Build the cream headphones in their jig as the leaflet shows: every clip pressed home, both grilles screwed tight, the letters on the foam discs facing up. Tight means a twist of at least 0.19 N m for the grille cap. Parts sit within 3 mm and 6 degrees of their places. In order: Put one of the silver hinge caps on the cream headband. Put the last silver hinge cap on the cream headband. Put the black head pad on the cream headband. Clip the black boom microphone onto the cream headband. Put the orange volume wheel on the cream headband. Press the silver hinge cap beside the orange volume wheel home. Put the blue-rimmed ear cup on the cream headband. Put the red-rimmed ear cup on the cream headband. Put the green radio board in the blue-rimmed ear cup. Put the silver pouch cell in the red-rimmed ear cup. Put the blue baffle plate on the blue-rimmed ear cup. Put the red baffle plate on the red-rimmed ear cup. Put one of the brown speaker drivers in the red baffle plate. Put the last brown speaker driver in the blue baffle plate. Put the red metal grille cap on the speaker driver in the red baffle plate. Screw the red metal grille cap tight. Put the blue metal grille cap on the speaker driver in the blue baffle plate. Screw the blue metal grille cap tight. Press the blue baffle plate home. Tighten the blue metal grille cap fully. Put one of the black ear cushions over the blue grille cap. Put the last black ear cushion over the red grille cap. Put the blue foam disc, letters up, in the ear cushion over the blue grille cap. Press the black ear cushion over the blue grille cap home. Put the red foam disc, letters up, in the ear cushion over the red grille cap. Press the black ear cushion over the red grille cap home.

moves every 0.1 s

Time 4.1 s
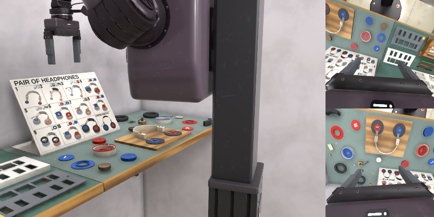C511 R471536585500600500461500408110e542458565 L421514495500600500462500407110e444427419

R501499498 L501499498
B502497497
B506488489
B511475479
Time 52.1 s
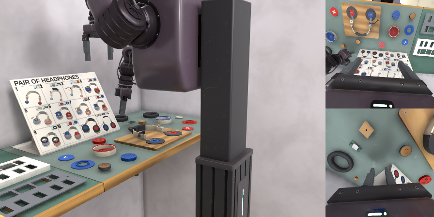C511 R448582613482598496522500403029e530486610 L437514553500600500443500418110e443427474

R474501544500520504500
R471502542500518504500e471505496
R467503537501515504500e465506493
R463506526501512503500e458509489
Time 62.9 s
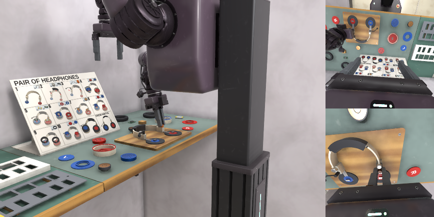C511 R497587577520597486557500582012e543480603 L448514546500600500443500418110e453427467

R501507498e497507500
Re498505500
hold
hold
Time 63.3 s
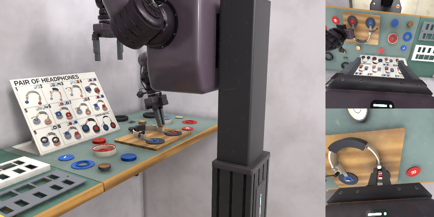C511 R497587577520597486557500582012e543481603 L448514546500600500443500418110e453427467

R501504499
R501502499500500501515
R501501498501500501508
hold
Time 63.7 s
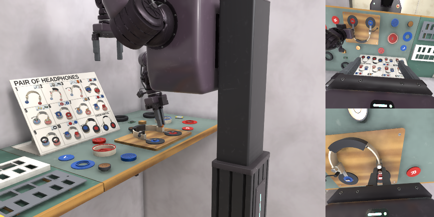C511 R497587577520597486557500582012e543481603 L448514546500600499443500418110e453427467

R500501498500500500500
hold
hold
R501499499
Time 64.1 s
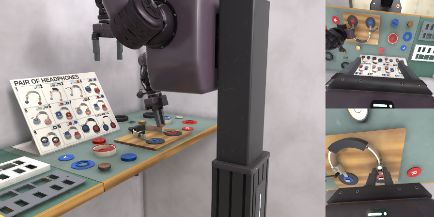C511 R497588577520597486557500582020e543481603 L448514546500600499443500418110e453427467

hold
hold
hold
hold
R500491500
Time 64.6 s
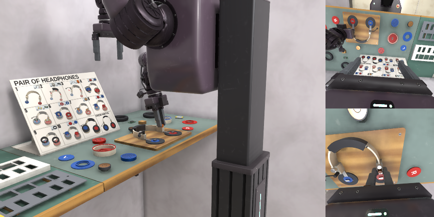C511 R497588577520597486557500582020e543481603 L448514546500600500443500418110e453427467

R501483504
R502479518
R502481532501500501540
R502489543502500503540
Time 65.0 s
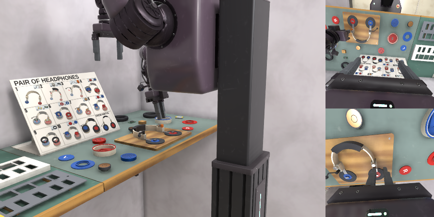C511 R497580585519597486557500582020e549478603 L448514546500600500443500418110e453427467

R503498548503500504540e513497499
R503503550505500507540
R501505550507500509540
R501506550507500509540
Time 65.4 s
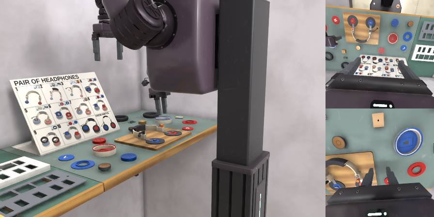C511 R498581607509599493557501582044e557479602 L448514546500600499443500418110e453427467

R502506549506500507540e511511500
R502506545505500505540
R502508540504500504527
R501508528e494507501
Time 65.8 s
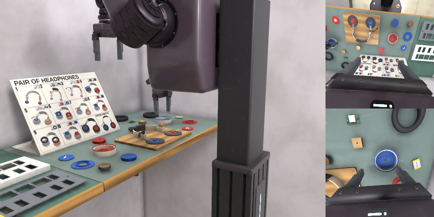C511 R499585628501600499557500582100e560482602 L448514546500600500443500418110e453427467

R502508516e493507502
R501506506
R500505500
R500503498
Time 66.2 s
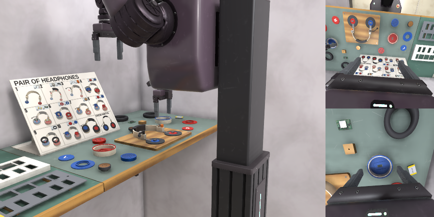C511 R499588632500600500557500582100e558484603 L448514546500600500443500418110e453426467

hold
hold
hold
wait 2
R500507499
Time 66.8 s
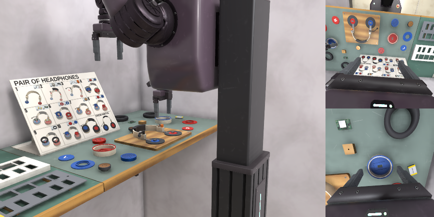C511 R499589632500600500557500582100e558485603 L448514546500600500443500418110e453426467

R500514500
R500514500
R501510499
R501505498
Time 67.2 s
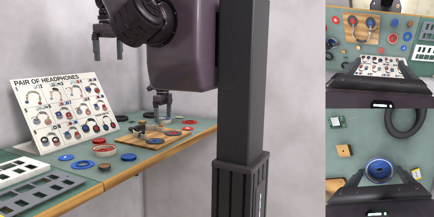C511 R499595633500600500557500582100e556487603 L448514546500600499443500418110e453426467

hold
hold
R500498499500500500460
R500499499500500500460
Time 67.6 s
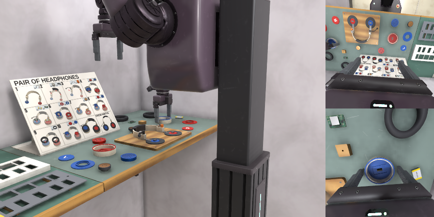C511 R499595633500600500557500582100e556487603 L448514546500600500443500418110e453426467

R500499499500500500460
hold
R500498498500500500460
R500498498500500500490
R500499499500500500490
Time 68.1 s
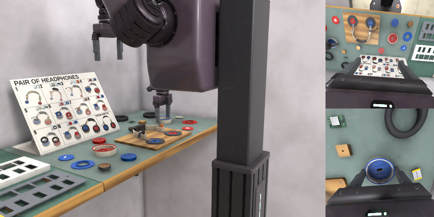C511 R499595633500600500557500582082e556487603 L448514546500600499443500418110e453426467

R501499499501500500490
hold
hold
hold
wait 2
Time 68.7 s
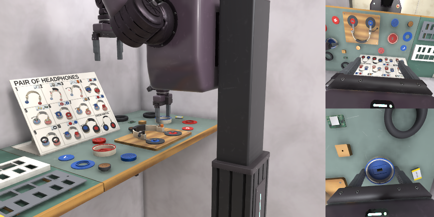C511 R499595633500600500557499582082e556487603 L448514546500600499443500418110e453426467

R500490494
R499482488
R498479473
R496480458499501500500
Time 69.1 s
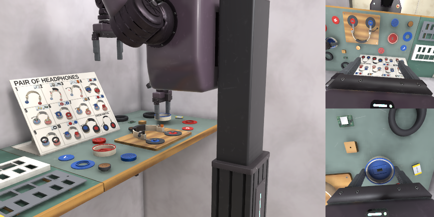C511 R498590629500600501557499582082e560485602 L448514546500600499443500418110e453426467

R495483449
R495488446500502500500
R495490445500502500500e499497499
R495491445499503499500e493495501
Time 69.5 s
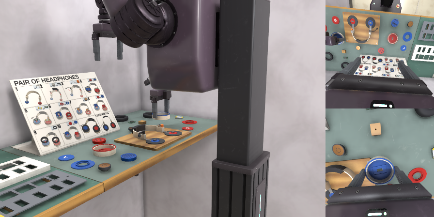C511 R496583604500600501560500580082e564484602 L448514546500600500443500418110e453427467

R495490446500503499500
R495490445500503500500
R495491444499503500500
R494491445499503500500
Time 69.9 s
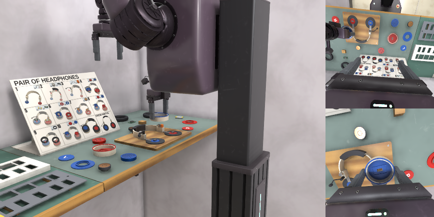C511 R494580584500600501563500578082e558483602 L448514546500600499443500418110e453427467

R494491445500503499500
R494491445500503500500
R494494445500502500500e453494498
R495499447500502500500e449496495
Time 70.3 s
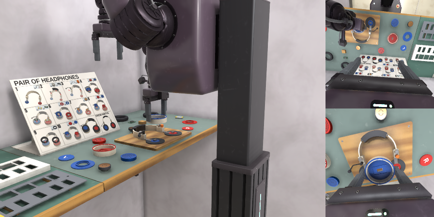C511 R491576557500600501566499575082e541481603 L448514546500600499443499418110e453427467

R495512454
R497523464
R499524480
R500519492
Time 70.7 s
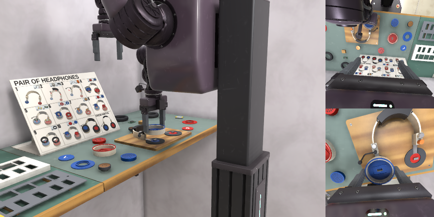C511 R490584542501600501567499574082e523486599 L447514546500600500443500418110e453427467

R500512498
R500506499
R500502499
hold
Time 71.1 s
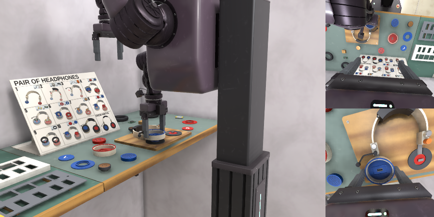C511 R490588542500600500567500574082e522488599 L448514546500600499443500418110e453427467

hold
hold
R501500499
hold
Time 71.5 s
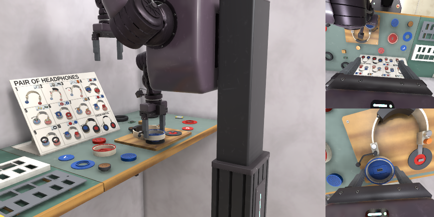C511 R490588542500600500567500574082e522488599 L448514546500600500443500418110e453427467

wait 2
R501500498
R501502498
R501506499
R500509499
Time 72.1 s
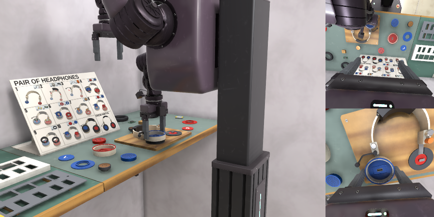C511 R490589541500600500567499574082e522489599 L448514546500600500443500418110e453427467

R500509499
R500507499
R500506499
hold
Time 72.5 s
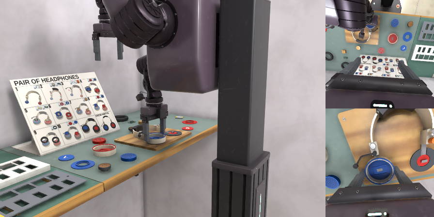C511 R490591541500600500567500574082e522490599 L448514546500600500443500418110e453427467

hold
R500503499
R500501499500500500514
R500501499500500500510
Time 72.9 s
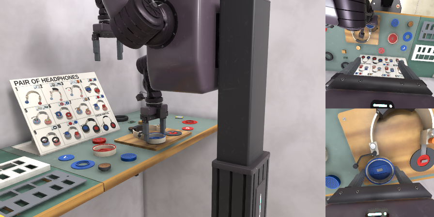C511 R490591541500600500567500574082e523490599 L448514546500600499443500418110e453427467

hold
hold
hold
hold
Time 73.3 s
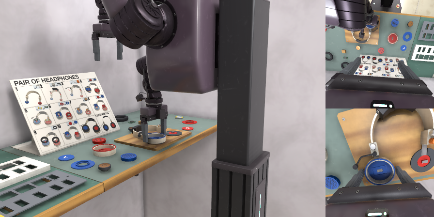C511 R490592542500600500567500574092e522491599 L448514546500600499443500418110e453427467

hold
hold
hold
L494498495
R500498499 L486498491500499500500e500497495
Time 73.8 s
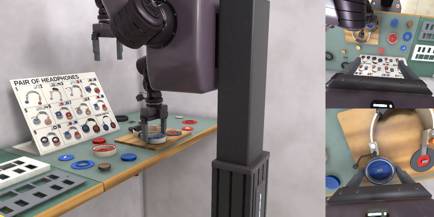C511 R490591542500600500567500574092e522491599 L447514546500600499443500418110e453427466

R500489498 L475506484500494500500
R498479497 L465516479500487500460
R490468494e493479497 L460523476500477500460
R481463490501501499508e482470493 L459525476500467500460
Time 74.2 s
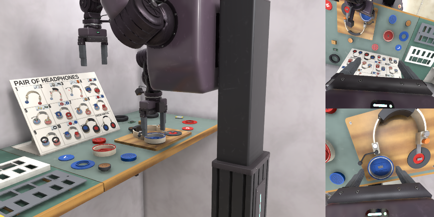C511 R488583541500600500567500574092e522485599 L433520538500600499461499408110e446428462

R469471483e468475485 L460526476501459500500
R459485477500502500500e458478475 L461525477501453500500
R454498475500505500500e456488472 L460525477500452500461
R453505475500507500500e459501472 L461525477500453501500e466530489
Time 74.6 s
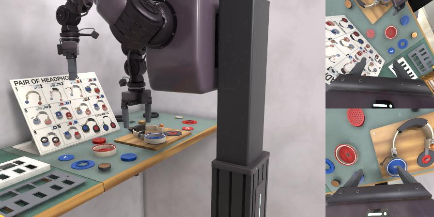C511 R474575534500600501569499572100e505476589 L417530529501600500519500402079e433436456

R453509475499506501500 L463528479500459501500e464536488
R454510476500505501500 L466532480500468500500e471535491
R457513478500504501500 L472537483500479500500e476535494
R463516480500503501500 L478542486500488501500e480535498
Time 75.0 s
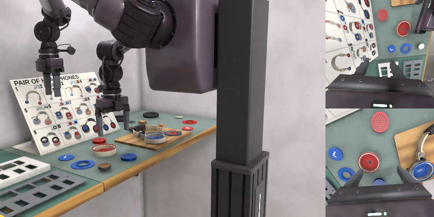C511 R451581522501600500576499565100e490480576 L400546520501600500571499429061e419451450

R476517487 L486543491500495501500e483535501
R488515494 L493541495e488530504
R497512498 L498530498e493521506
R501507500 L501519500
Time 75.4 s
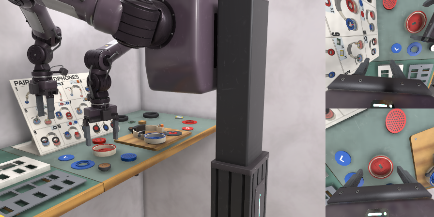C511 R443587517500600500577500564100e484485569 L395564517501600500574499432061e414463450

R502503500 L501511500
L501506500
L501502500
hold
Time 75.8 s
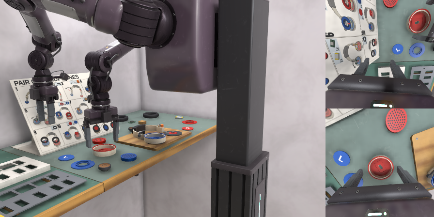C511 R443588517500600500577500564100e484485569 L395567517500600500574500432061e413465451

hold
hold
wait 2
R502499502 L503498500
hold
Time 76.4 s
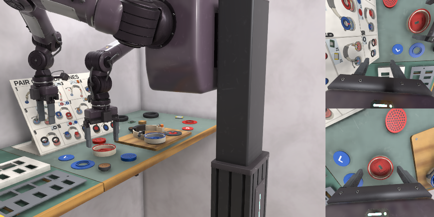C511 R443588518500600500577500564100e484485569 L395567517500600500574500432061e413465451

hold
R502500500
hold
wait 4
R503506499500502500500
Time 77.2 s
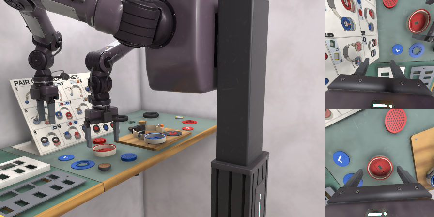C511 R444588518500600500577500564100e485485569 L395567517500600500574500432061e413465451

R504514498500504500500
R503515499
R502511500
R501505500
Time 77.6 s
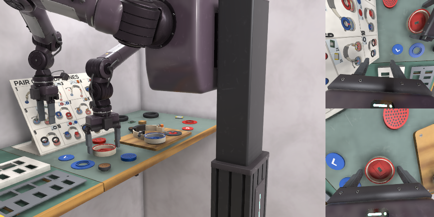C511 R444594517500600500579500561100e484489568 L395567517500600500574500432061e413465451

hold
hold
R502499500500500500460
R501499500500500500460
R501499500500500500460
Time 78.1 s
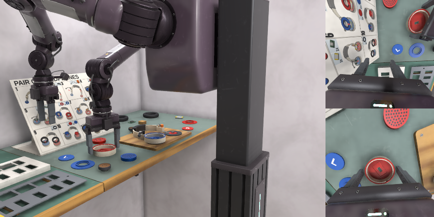C511 R444595517500600500579500561096e484490568 L395567517500600500574500432061e413465451

R501499500500500500460
R502500500500500500460
R502500500500500500490
R502500500500500500490
R501500500500500500490
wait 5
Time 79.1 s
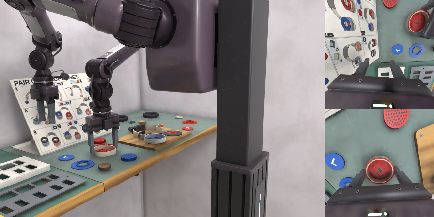C511 R444595517500600500579500561082e484490568 L395567517500600500574500432061e413465451

R502490501
R503479502
R508467506
R516461511500499500500
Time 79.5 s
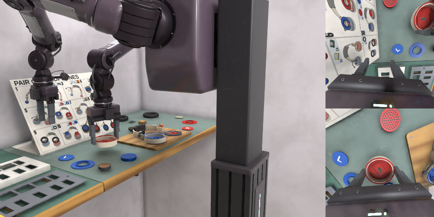C511 R446584519500600500579500561082e486485571 L395567517500600500574500432061e413465451

R527466519500495500500
R536476526500490500500e529480529
R541488531500482500500e534483530
R543497533500475499500
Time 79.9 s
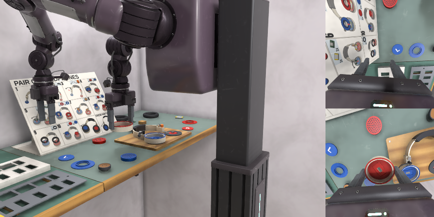C511 R462575531499600500564500577082e498476584 L395567517500600500574500432061e413465451

R543500533500468499500
R543500532500463499500
R543501532500460499500
R543501532500460500500
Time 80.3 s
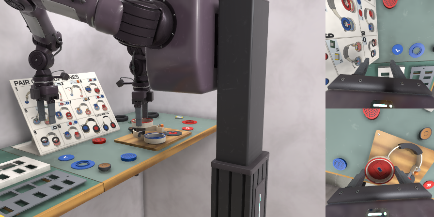C511 R480576546500600500513500599082e518473595 L395567517500600500574500432061e413465451

R543500532500462500500
R543501532501465499500e560507515
R542503532501471499500e566515511
R541505531500478500500e569522503
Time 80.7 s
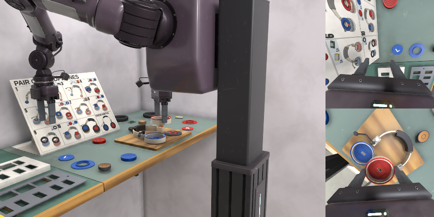C511 R498577560500600500466500594082e546476602 L395567517500600500574500432061e413466451

R537512527500487500500e562524497
R531519522500493499500e549524494
R519519513e527518495
R508516505e508512499
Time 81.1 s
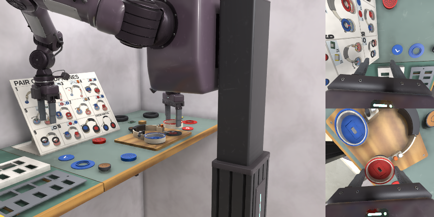C511 R510585569500600500457500590082e568485600 L396567517500600500574500432061e413466451

R501512500501500500500
R500507499
hold
hold
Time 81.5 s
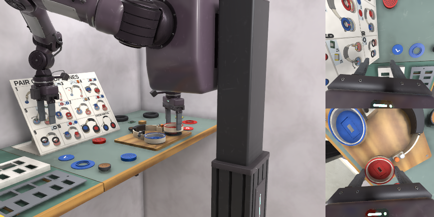C511 R509587569500600500457500590082e568487601 L395567517500600500574500432061e413466451

R500499499
hold
hold
hold
R500499498
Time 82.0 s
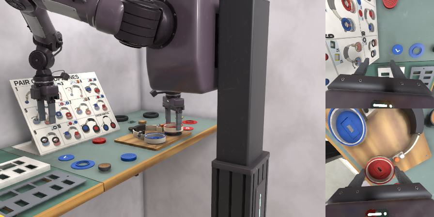C511 R509588569500600500457500590082e568487601 L395567517500600500574500432061e413466451

R499499497
hold
hold
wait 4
R501501499500501500500
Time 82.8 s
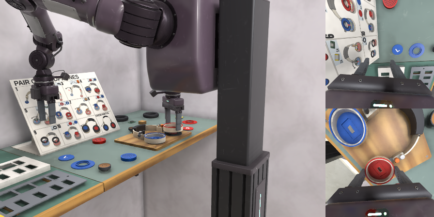C511 R509587568500600500457500590082e567487601 L395567517500600500574500432061e413465451

R501503499500502500500
R501506499
R501508499
R500509499
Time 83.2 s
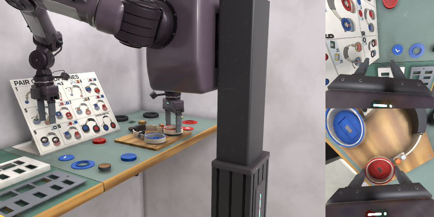C511 R509590568500600500459500591082e566488601 L395567517500600500574500432061e413465451

R500508499e496506500
hold
hold
hold
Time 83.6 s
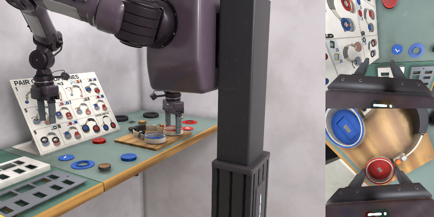C511 R509591568500600501459499591082e567489601 L395567517500600500574500432061e413466451

R501503499
R501501499500500500514
R501501499500500500510
hold
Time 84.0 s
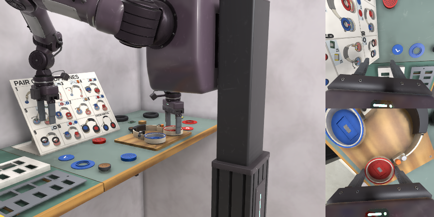C511 R509591568500600501459499591082e567489601 L395567517500600500574500432061e413466451

hold
hold
hold
hold
hold
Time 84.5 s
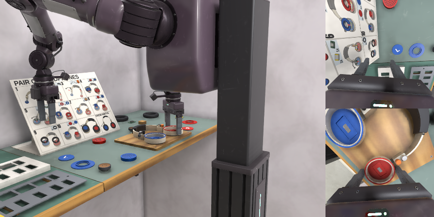C511 R509591568500600500459500591092e567489601 L395567517500600500574500432061e413465451

R500489500
R498479502
R490472511
R482471523500499500460
